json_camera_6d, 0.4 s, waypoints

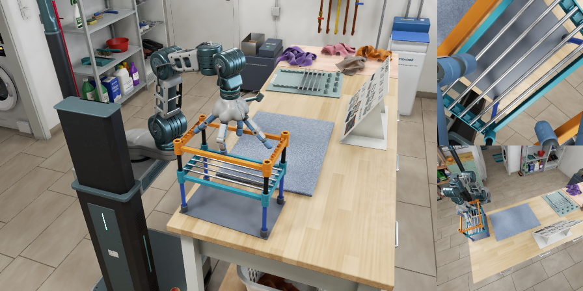R 41 -13 1212, 5 84 55, -42 51 -75, 101, tips 0 -62 158, 124 0 139, 0 58 158, -124 0 138. Base. Camera 1812, -4 -84 -55
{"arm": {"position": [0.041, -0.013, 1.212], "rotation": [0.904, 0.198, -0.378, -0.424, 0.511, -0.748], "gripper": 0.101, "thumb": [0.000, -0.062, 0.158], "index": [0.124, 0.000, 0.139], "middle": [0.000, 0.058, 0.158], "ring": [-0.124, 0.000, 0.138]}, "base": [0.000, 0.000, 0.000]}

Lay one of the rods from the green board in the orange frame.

{"arm": {"position": [0.033, -0.050, 1.199], "rotation": [0.905, 0.197, -0.376, -0.422, 0.512, -0.748], "gripper": 0.066, "thumb": [0.000, -0.044, 0.158], "index": [0.124, 0.000, 0.138], "middle": [0.000, 0.038, 0.158], "ring": [-0.124, 0.000, 0.138]}, "base": [0.000, 0.000, -0.001]}
